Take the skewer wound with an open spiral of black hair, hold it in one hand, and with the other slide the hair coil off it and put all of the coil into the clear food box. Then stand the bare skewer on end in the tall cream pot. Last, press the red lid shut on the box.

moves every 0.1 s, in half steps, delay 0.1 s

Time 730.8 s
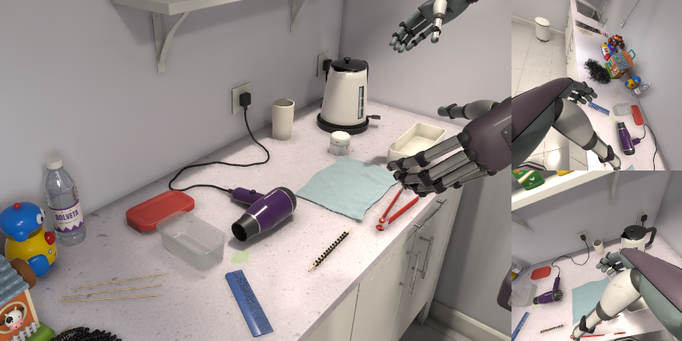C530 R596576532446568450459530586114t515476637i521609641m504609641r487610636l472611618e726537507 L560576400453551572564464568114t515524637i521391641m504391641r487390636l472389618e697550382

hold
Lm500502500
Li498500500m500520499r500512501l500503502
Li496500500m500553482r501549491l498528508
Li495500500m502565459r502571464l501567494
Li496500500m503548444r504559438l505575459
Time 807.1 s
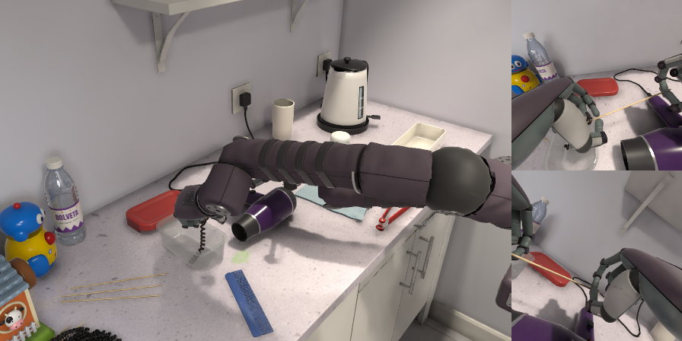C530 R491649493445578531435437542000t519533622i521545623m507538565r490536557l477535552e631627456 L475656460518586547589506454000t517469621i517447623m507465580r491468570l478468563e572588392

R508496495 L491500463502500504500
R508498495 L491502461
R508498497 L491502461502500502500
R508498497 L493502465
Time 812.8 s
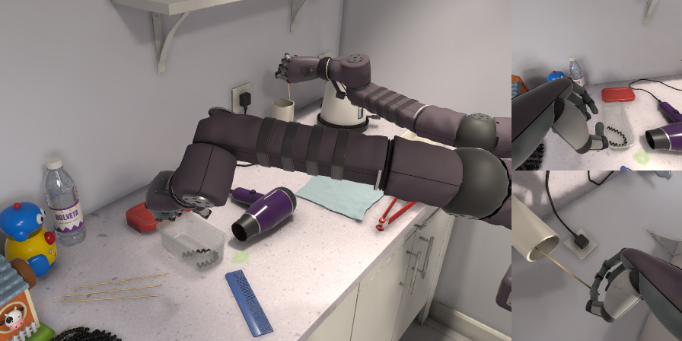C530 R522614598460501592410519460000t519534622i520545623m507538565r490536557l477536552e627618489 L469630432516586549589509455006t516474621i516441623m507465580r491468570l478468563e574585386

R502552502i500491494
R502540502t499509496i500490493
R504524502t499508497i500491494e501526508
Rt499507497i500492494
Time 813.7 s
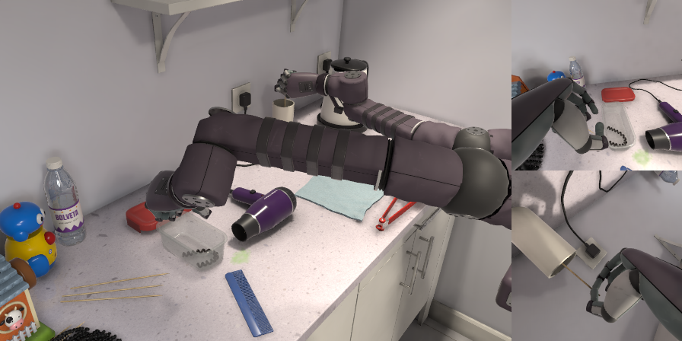C530 R522624599460501592410519460000t518534622i518545623m507538565r490536557l477536552e627627490 L469630432516586549589509455006t516475622i516441623m507465580r491468570l478469563e574585386

Lt503507506i501492504r499500505l498500504
Lt502509505i501492504m499498506r498499505l498500505
Lt502511504i502492503m499498506r498499505l499500505
Lt502510504i502492503m500498506r499499506l499499505
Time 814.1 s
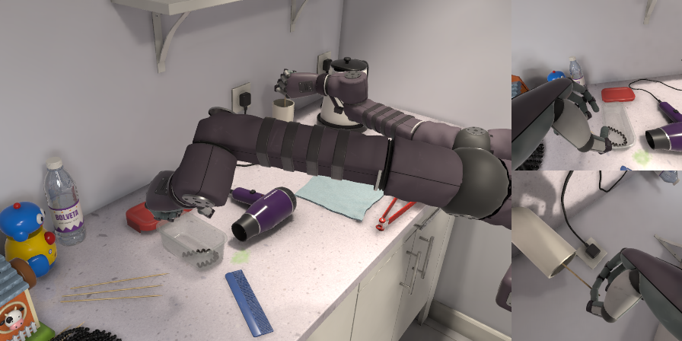C530 R522624599460501592410519460000t518534622i518545623m507538565r490536557l477536552e627627490 L469630432516586549589509455020t520485630i518436628m505465587r490468577l475469568e574585386

Lt502510504i502492503m500498506r500499506l499499505
Lt502509503i501492502m500497506r500498506l499499505
Lt502511502i501491502m500497506r500498506l499499505
Lt501513501i500491502m500497506r500498506l499498505
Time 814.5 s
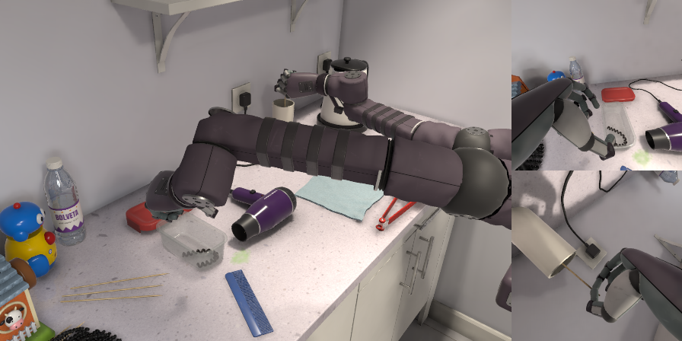C530 R522624599460501592410519460000t518534622i518545623m507538565r490536557l477536552e627627490 L469630432516586549589509455039t523498635i520426631m505461595r489466585l474468575e574585386

Lt501513500i500491501m500497506r500497506l499498505
Lt502511500i500491501m500496506r500497506l499498505
Lt502508500i500492501m500496506r500497506l499498505
Lt502506501m500496506r500497506l500497505
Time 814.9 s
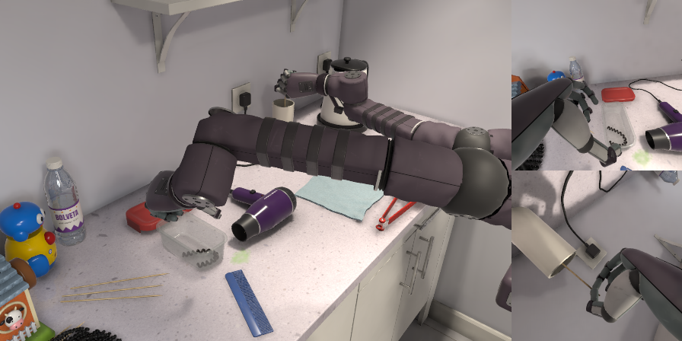C530 R522624599460501592410519460000t518534622i518545623m507538565r490536557l477536552e627627490 L469630432516586549589509455062t525513635i521413633m505457603r489463593l473466582e574585386

Rt500503498i501496497 Lt503508501i500494502m500492509r500494509l501495508
Rt499500500i500499500 Lt503507500i500495502m500492509r500493509l500494507
Rt500498500i500502500 Lt503507500i500495502m500491508r500493509l500494507
Rt499496500i499505500 Lt506506499i501495502m500490508r500492508l498493507
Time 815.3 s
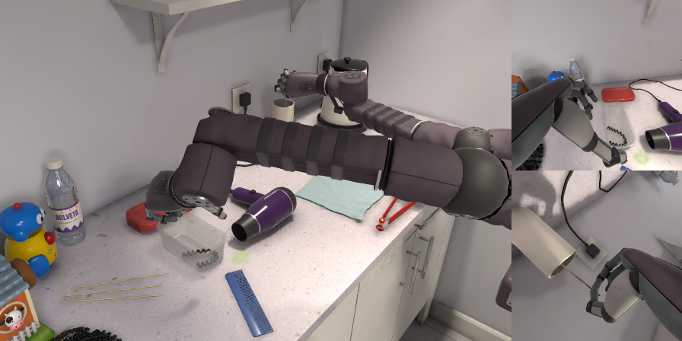C530 R522624599460501592410519460000t518533622i518545623m507538565r490536557l477536552e627627490 L469630432516586549589509455080t528522636i521406635m505448614r489456603l473460591e574585386

Rt499490501i498514500m500499502r500499503l500498502 Lt508506498i501495501m500489507r500491508l498493507
Rt499492501m500499507r501497507l501497506 Lt510507496i500495501m500489507r500490507l500492506
Rt499496500i499508500m499500508r501497509l501497507 Lt508507496i500495501m499488506r500490507l500491506
Rm499499507r501498508l501498507 Lt506506496i500496501m499488506r500489506l500491505
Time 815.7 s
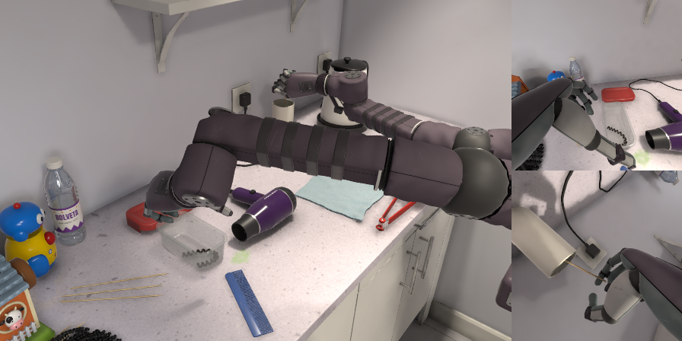C530 R522624599460501592410519460009t517524623i516559623m507536570r491534562l477534556e627627490 L469630432516586549589509455098t538531633i521400637m505435623r489445614l472450599e574585386

Rm500499507r500499505l500499505 Lt506504497i500495501m500487505r499489506l501490505
Rm500498505r500499503l500499503 Lt510502497i500495501m500487504r499488505l501491504
R504486496m500499504 Lt511500497i500495500m500486503r499488505l501493504
R505468492m500500502r500500501 Lt514500495i500495500m500486503r500487504l501495503
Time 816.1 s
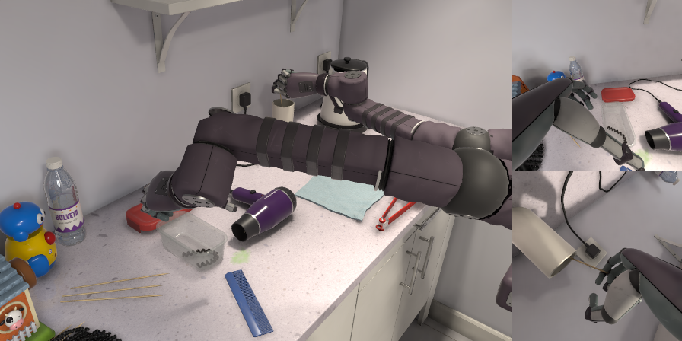C530 R522624599460501592410519460008t516524622i516560623m507535578r491532569l478532562e627627490 L469630432516586549589509455113t549533630i521393638m505418630r488430621l473438606e574585386

R513446483498500502500 Lt513502494i500495500m500486502r500487503l500497503
R528430474492500503500 Lt508501497i500496500m500489502r500486502l500497503
R551424462479502506500 Lt508499498i500496500m500491502r499489502l500497503
R576426450463502513500e509408412 Lt511499495i500495500m500494502r499492502l500497503
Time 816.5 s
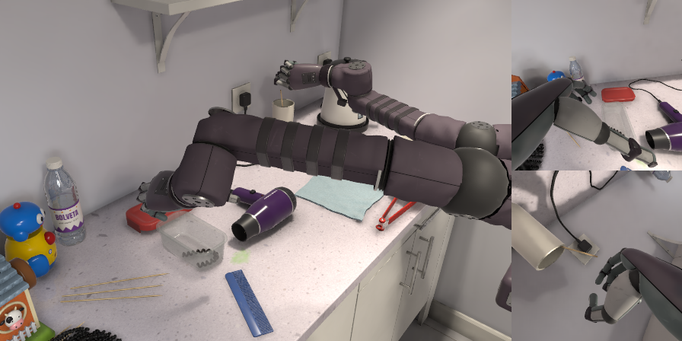C530 R525615595460503592410517460008t516524622i516560623m507535579r491532570l478532562e627621486 L469630432516586549589509455114t563533625i521387638m504401633r488412626l473433610e574585386

R597432437451504516500e520392399 L503498512498500502500t514501492m500495502r500495503l500497503
R612436430442504518500e534376400 L502502532496498506500t512502492i500497500m500495502r500496502l500496503
R615442441440504520500 L498504558491496509500t508500495m500495502r500496502l500496502
R613454463438504519500 L496508576489494511500t510498494m500495502r500495502l500496502e504480520
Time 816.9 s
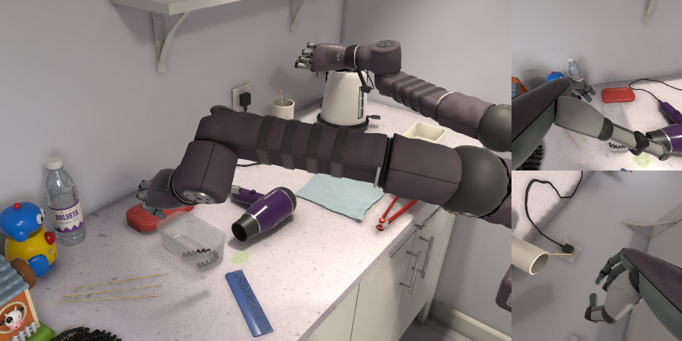C530 R540604584460524588409497459008t516524622i516560623m507535579r491532570l478532562e630604470 L469630434515587548589509455114t579533617i522381638m504393636r488405629l473428614e574585386

R607468490438504519500 L495508588487492513500t511498494m500495502r500495502l500496502e504478528
R601476512436502519500 L495512590487492515500m500495501r500495502l500496502
R598480526436502519500 L495510592487494515500t508500494m500495501r500495502l500496502
R598480532438502521500e552398552 L495510592487494515500t511501489m500494501r500495502l500496502
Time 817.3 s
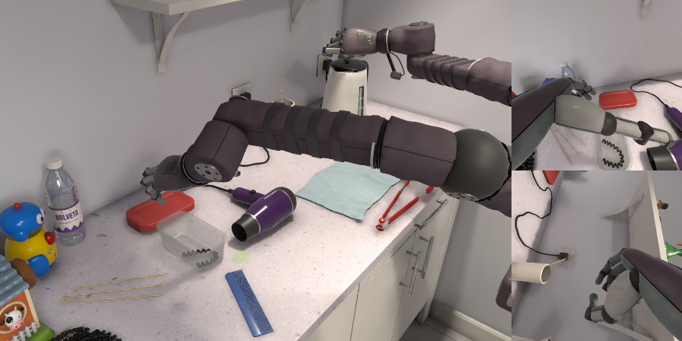C530 R558600582457549576410472467008t516524622i516560623m507535579r491532570l478532562e638582464 L467633449507591541590513458114t591527613i522381638m504387638r488398632l473423617e575581390

R598482532438504521500e554408558 L493510592487492515500t512500489m500495501r500495501l500496502
R596482531438504519500e555416562 L495512592487492515500t510500489m500495501r500495501l500496501
R596482531438502519500e561420569 L493512590487492515500t508499491m500495501r500495501l500495501
R598484534440502520500e563428573 L495514592487494515500t509498489m500495500r500495501l500495501
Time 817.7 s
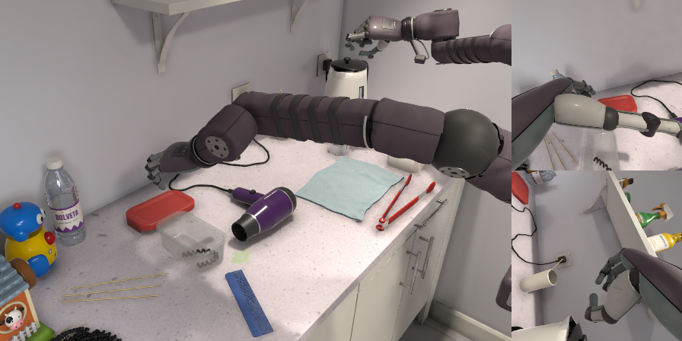C530 R574598586451567555414451482008t516524622i516560623m507535579r491532570l478532562e648565473 L465635464498594534590517461114t605525600i522381638m504379640r487391633l473418619e576578400

R598486534440502520500e564436575 L493522588487494515500t507497493m500495500r499495501l500496501
R596486533440502520500e566444575 L492534582487494515500r499495500l500496501
R594486531442504520500e564452575 L489550567487494515500t504499496r499494500l500496501
R590488531446502520500e561462571 L490564551489494513500t506497493r500494500l500496501
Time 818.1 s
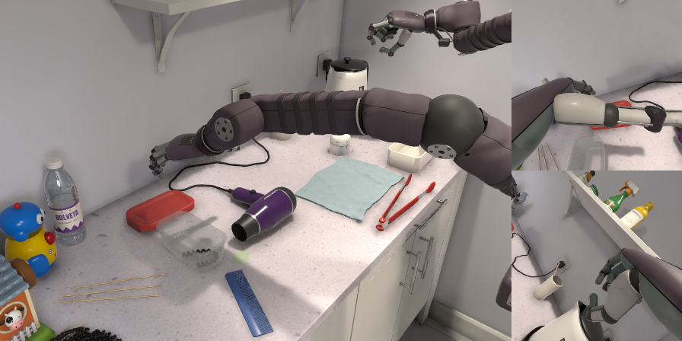C530 R590596590443576530421439503008t516524622i516560623m507535579r491532570l478532562e659553486 L463640478489596526590521462114t613522591i522381638m504374640r487385634l473411620e576577413

R582488526450502518500e555470564 L489572537491494511500t508497490r500495500l500495500
R574490526455502515500 L490572529493496510500t508497488l500495500
R563492521461502513500 L490564523495498508500t507497488l500495500
R555494518467502512500 L492554519496498506500t507497486
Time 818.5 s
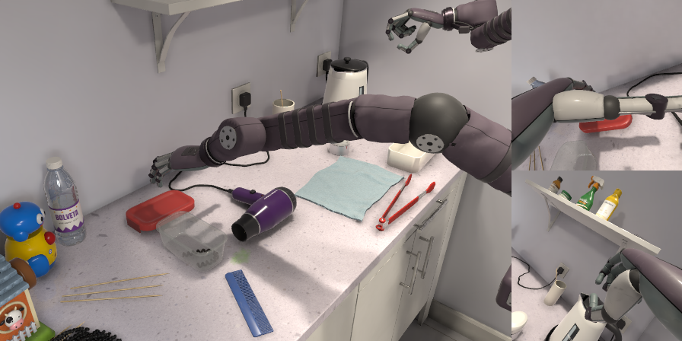C530 R603595594435575509428435523008t516524622i516560623m507535579r491532570l478532562e669547497 L460653485482596521590524464114t623515580i522381638m504373640r486379634l473405621e575581425

R541496511475500508500 L495536512t506496488l500498500
R526496506 L499518508t506495491
Lt505494492
Lt505496489
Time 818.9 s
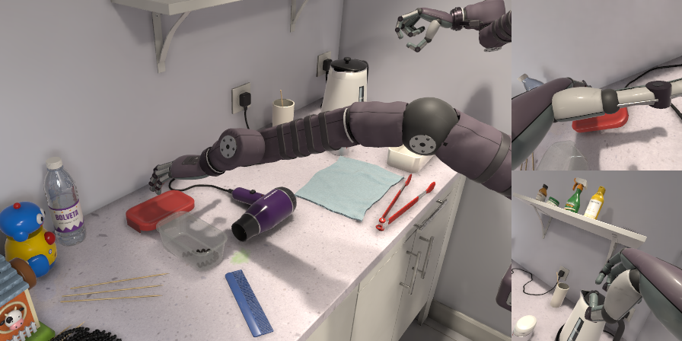C530 R609594595432573499431436532008t516524622i516560623m507535579r491532570l478532562e675545503 L459659487480596519590525464114t631507567i522381638m504373640r486379634l473402621e574585430

R502498500 Lt504498485
Lt504497486
Lt503498487
hold
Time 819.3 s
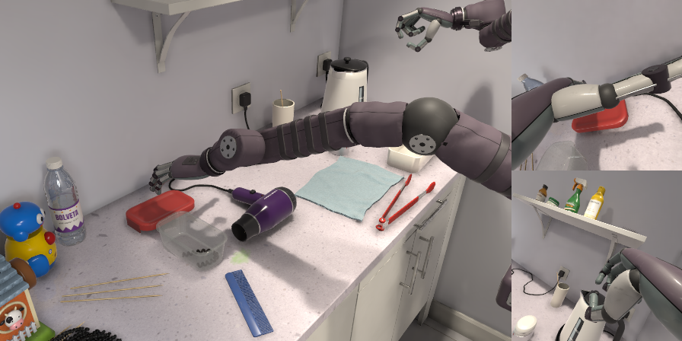C530 R609594596432573499431436532008t516524622i516560623m507535579r491532570l478532562e675545503 L459659487480596519590526464110t637502550i522381638m504373640r486379634l473402621e574585431

L502498498t502496491
R500500498 L502498496t502495491
hold
L502498498
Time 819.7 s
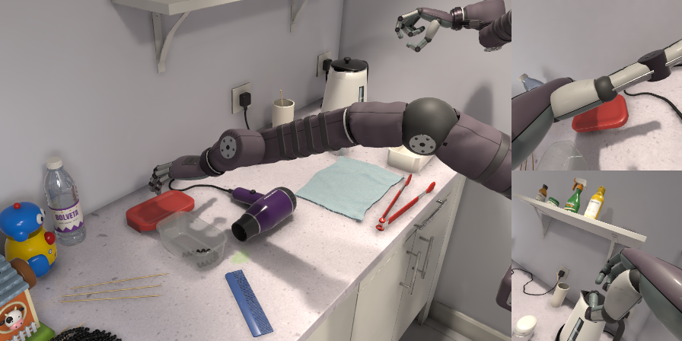C530 R608594596432573499431436532008t516524622i516560623m507535579r491532570l478532562e675545503 L459659487480596519590526464105t640497538i522381638m504373640r486379634l473402621e574585431

hold
hold
L504510502502500504500
L506522502505502508500
L508532505507502511500
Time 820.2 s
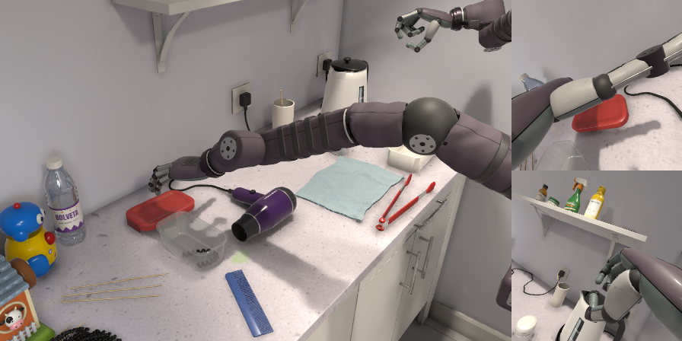C530 R608594595432573499431436532008t516524622i516560623m507535579r491532570l478532562e675545503 L459660487479596520590527464104t640496537i522381638m504373640r486379634l473402621e574585431

L506536502509504513500
L506536502511504513500
L506538502511504513500
L506538502509502511500
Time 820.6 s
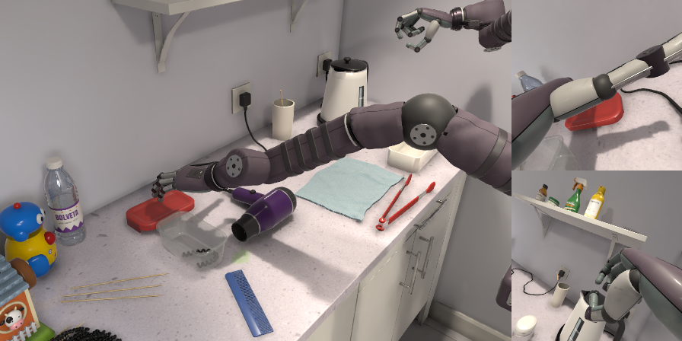C530 R608594596432573499431436532008t516524622i516560623m507535579r491532570l478532562e675545503 L459666488473593526586535464104t640496537i522381638m504373640r486379634l473402621e576586436

L504538500505502508500
L504532500
L502524498
hold
